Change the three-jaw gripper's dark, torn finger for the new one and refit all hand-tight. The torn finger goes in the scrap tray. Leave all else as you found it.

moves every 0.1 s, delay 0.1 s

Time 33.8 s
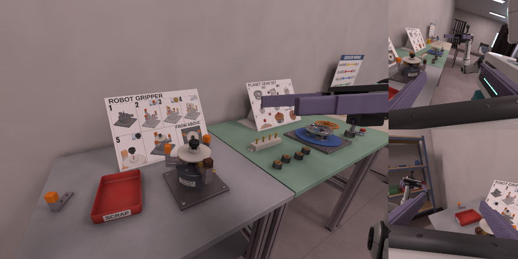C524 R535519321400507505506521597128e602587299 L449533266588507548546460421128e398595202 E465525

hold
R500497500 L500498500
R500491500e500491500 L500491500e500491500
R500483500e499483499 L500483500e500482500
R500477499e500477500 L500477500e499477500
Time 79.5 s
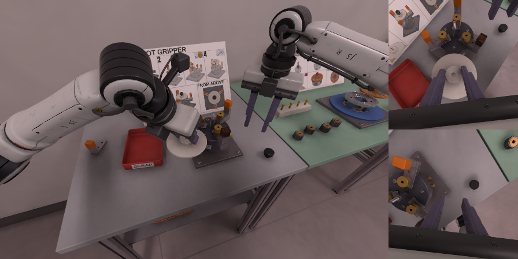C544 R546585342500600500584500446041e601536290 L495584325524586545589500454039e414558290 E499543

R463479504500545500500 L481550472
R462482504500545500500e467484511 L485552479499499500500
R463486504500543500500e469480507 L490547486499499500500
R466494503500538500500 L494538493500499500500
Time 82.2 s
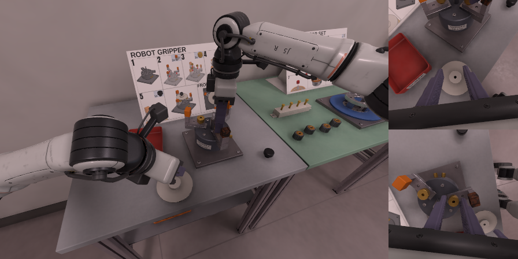C543 R520592344500600500489500401033e579532297 L487600312522586545589500455047e402570280 E499543

hold
hold
R500500500500500500467
hold
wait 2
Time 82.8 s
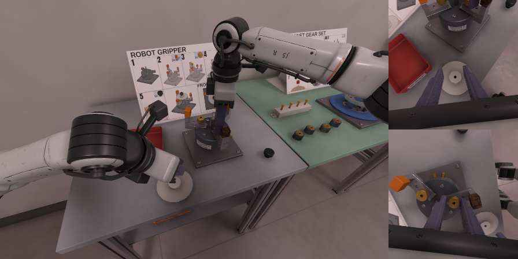C543 R521593344500600500489500401033e580533297 L487599312522586545590500455047e402569281 E499543

hold
hold
R500500501500487500500
R500500501501464500500
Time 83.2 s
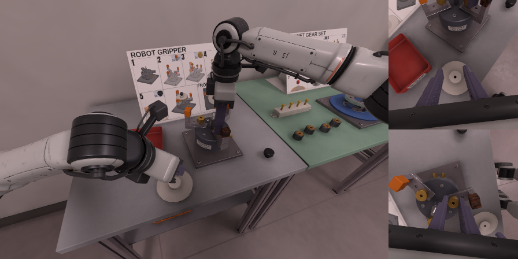C543 R520593343500600500489500401024e579533298 L487599312522586545590500455047e402569281 E499543

R500500501501448500500
R500500501500443500500
R500500501501443500500
R500500501501443500500
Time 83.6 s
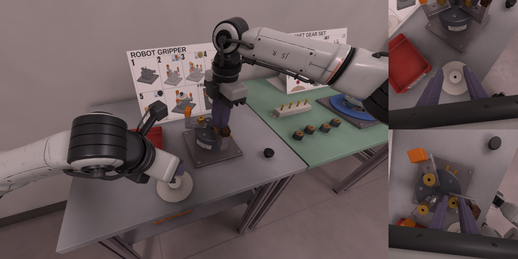C543 R520593343500600500554500416024e579533298 L487599312522586545590500455047e402569281 E499543

R500500501500443500500
R500500501500443500500
R500500501500443500500
R500500501500442500500
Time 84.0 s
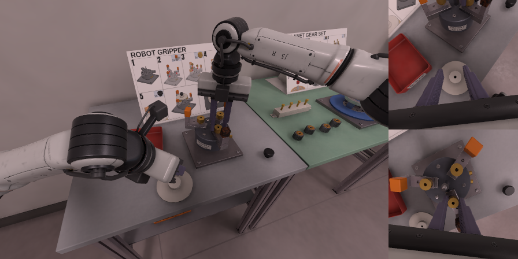C543 R520593344500600500597500475024e579534298 L487599312522586545590500455047e402569281 E499543

R500500501500442500500
R500500501500443500500
R500500501500443500500
R500500501500443500500
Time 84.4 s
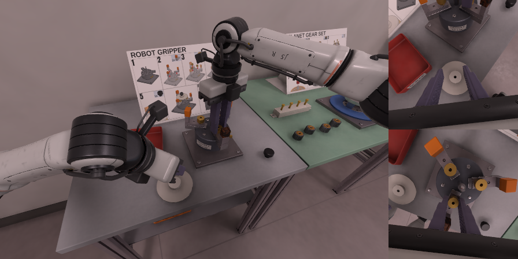C543 R520593344500600500575500566024e579534298 L487599312522586545590500455047e402569281 E499543

R500500501500443500500
R500500501500442500500
R500500501500442500500
R500500501500443500500
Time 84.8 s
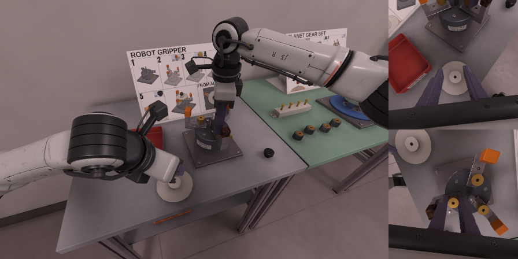C543 R520593344500600500499500600024e579535298 L487599312522586545590500455047e402569281 E499543

R500500501500443500500
R500500501500443500500
R500500501500443500500
R500500501500443500500
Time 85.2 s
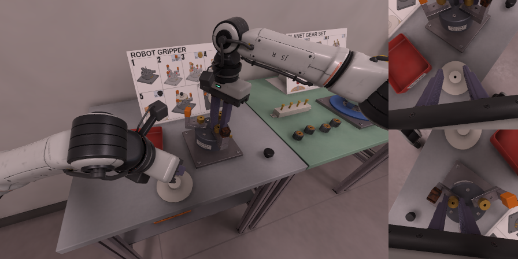C543 R520593343500600500423500564024e579535298 L487599312522586545590500455047e402569281 E499543

R500500501500442500500
R500500501500442500500
R500500501500456500500
R500500501500479500500
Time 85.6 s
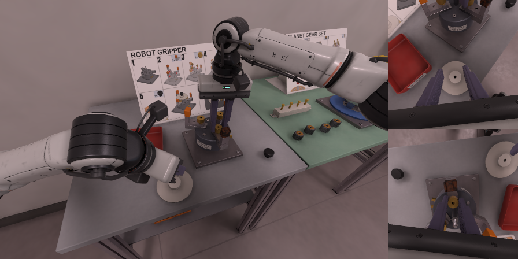C543 R520593343500600500402500483024e579536298 L487599312522586545590500455047e402569281 E499543

hold
hold
R500500501500500500510
R500500501500500500509
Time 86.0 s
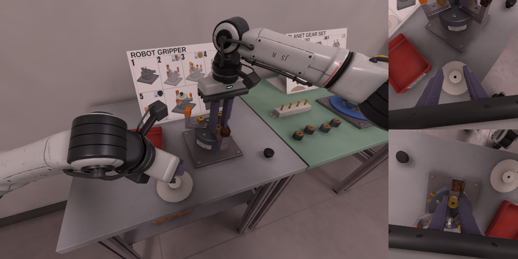C543 R520593343500600500406500465024e579536298 L487599312522586545590500455047e402569281 E499543

hold
hold
R500500500500504500500
R500500500500524500500
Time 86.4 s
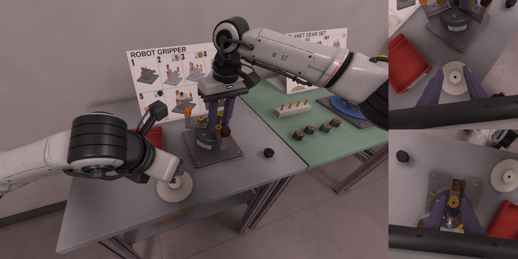C543 R521593344500600500407500464034e579536298 L487599312522586545590500455047e402569281 E499543

R500500500500546500500
R500500500500555500500
R500500499500557500500
R500500500500557500500
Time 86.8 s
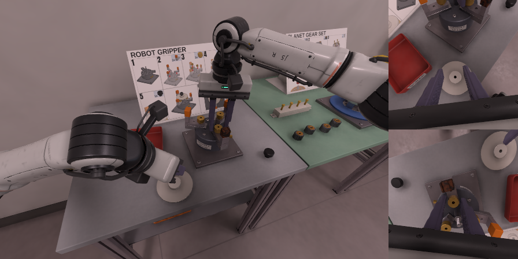C543 R521593344500600500402500520033e579536298 L487599312522586545590500455047e402569281 E499543

R500500500500557500500
R500500500500557500500
R500500500500557500500e501495499
R500500500500557501500
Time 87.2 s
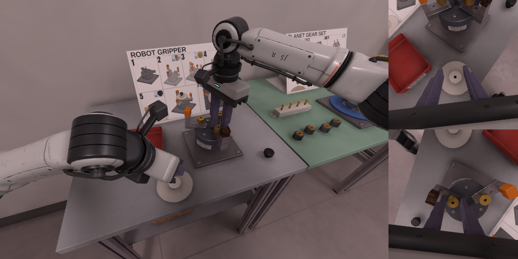C543 R521593344500600500451500587033e579535298 L487599312522586545590500455047e402569281 E499543

R500500500500557501500
R500500500500557500500
R500500500500557500500
R499500500500557500500
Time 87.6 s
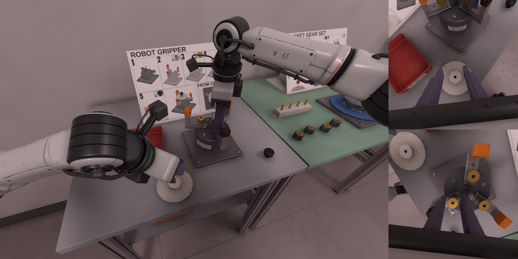C544 R521591344500600500534500594033e580532299 L487597313522586545590500456047e403568281 E499543

R500500500500557500500
R500500500500557500500
R500500500500557500500
R500500500500557500500
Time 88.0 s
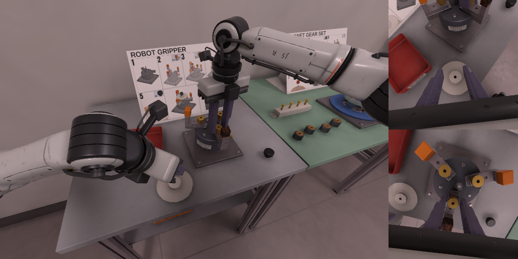C544 R520591344500600500594500535033e580532299 L487597313522586545590500456047e403568281 E499543

R500500500500557500500
R500500500500557500500
R500500500500557500500
R500500500500557500500
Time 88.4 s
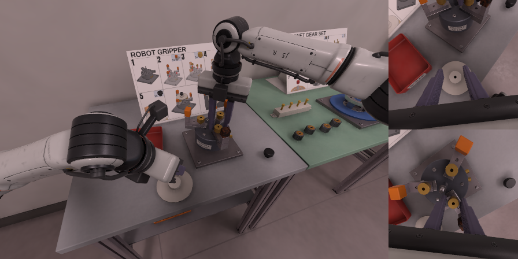C544 R520591344500600500588500452033e580532299 L487597313522586545590500456047e403568281 E499543

R500500500500557500500
R500500500500557500500
R500500499500553500500
R500500499500533500500
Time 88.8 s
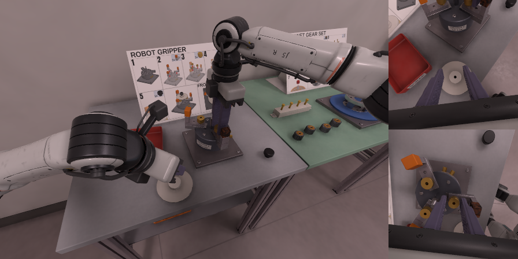C544 R520591345500600500521500402033e580531299 L487597313522586545590500456047e403568281 E499543

R500500500500512500500
hold
hold
R500500500500499500467
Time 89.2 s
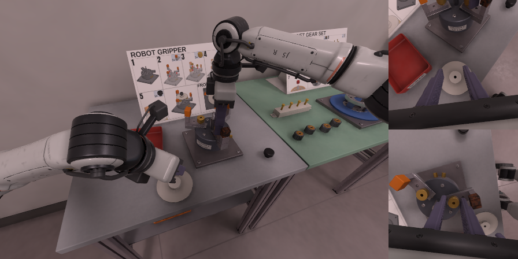C544 R520591344500600501491501400033e580531299 L487597313522586545590500456047e403568281 E499543

hold
hold
hold
hold
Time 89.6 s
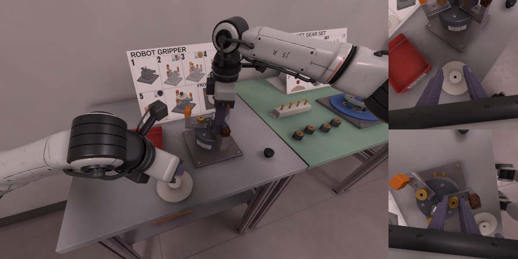C544 R520591344500600500492500400024e580531299 L487597313522586545590500456047e403568281 E499543

hold
R500500501500496500500
R500500501500476500500
R500500501500455500500
R500500501500445500500
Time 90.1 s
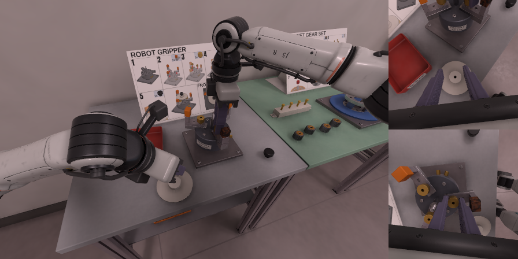C544 R520591344500600500516500401024e580531299 L487597313522586545590500456047e403568281 E499543

R500500501500442500500
R500500501500442500500
R500500501500442500500
R500500501500442500500
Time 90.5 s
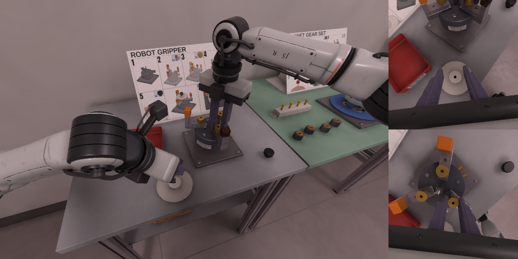C544 R520591344500600500579500438024e580532299 L487597313522586545590500456047e403568281 E499543

R500500501500442500500
R500500501500442500500
R500500501500442500500
R500500501500442500500
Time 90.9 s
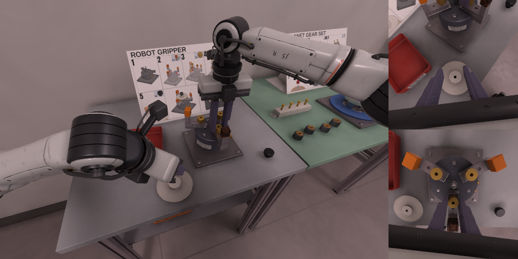C544 R520591344500600500598500520024e580533299 L487597313522586545590500456047e403568281 E499543

R500500501501442500500
R500500501501442500500
R500500501500442500500
R500500501500443500500
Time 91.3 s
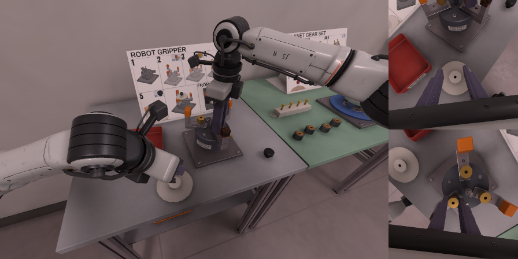C544 R521591344500600500538500592024e580533299 L487597313522586545590500456047e403568281 E499543

R500500501501443500500
R500500501501443500500
R500500501500442500500
R500500501500442500500
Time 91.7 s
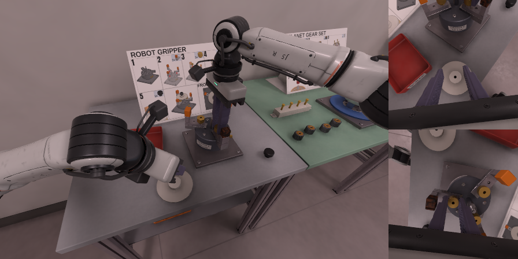C544 R521591344500600500465500594024e580534299 L487597313522586545590500456047e403568281 E499543

R500500501501443500500
R500500501501443500500
R500500501500443500500
R500500501500443500500
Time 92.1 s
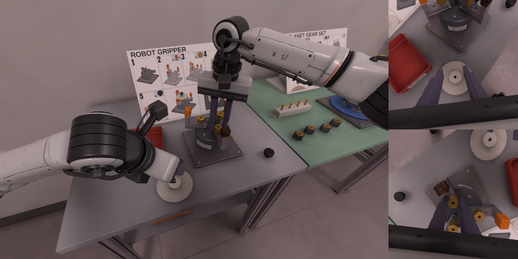C544 R521591344500600500403500523024e580534299 L487597313522586545590500456047e403568281 E499543

R500500501500446500500
R500500501501466500500
hold
R500500501500498500500
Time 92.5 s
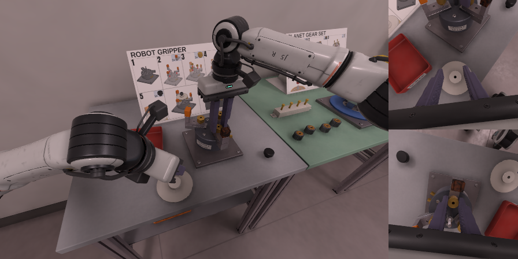C544 R520591344500600500407500463024e579534299 L487597313522586545590500456047e403568281 E499543

hold
hold
R500500501500501500510
R500500501500501500509
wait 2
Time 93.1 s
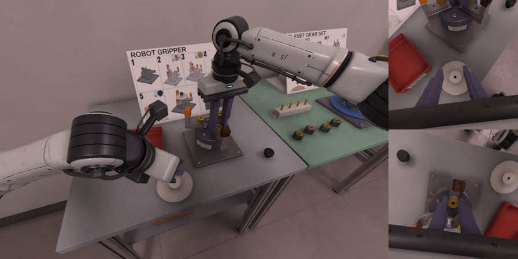C544 R520591344500600500407500462024e579534299 L487597313522586545590500456047e403568281 E499543

hold
hold
R500500499500504500500
R500500499500524500500
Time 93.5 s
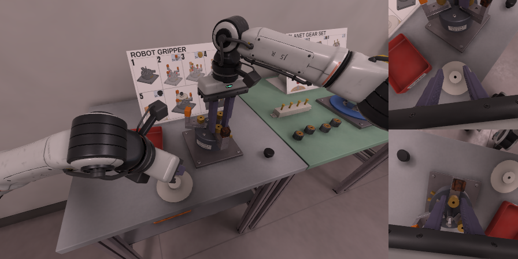C544 R520591345500600500407500463033e579534299 L487597313522586545590500456047e403568281 E499543

R500500500500545500500
R500500500500555500500
R500500500500557500500
R500500500500558500500
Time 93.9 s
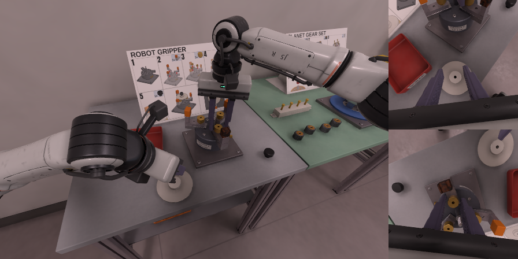C544 R520591344500600500404500528033e579534299 L487597313522586545590500456047e403568281 E499543

R500500500500558500500
R500500500500557500500e500496500
R500500500500557500500
R500500500500557500500
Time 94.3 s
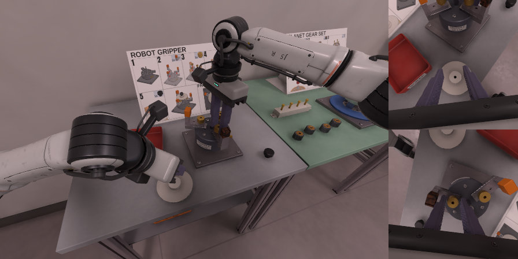C543 R520593344500600500460500592033e579535298 L487599312522586545590500455047e402569281 E499543

R500500499500557500500
R500500500501557500500
R500500500501558500500
R500500500500558501500
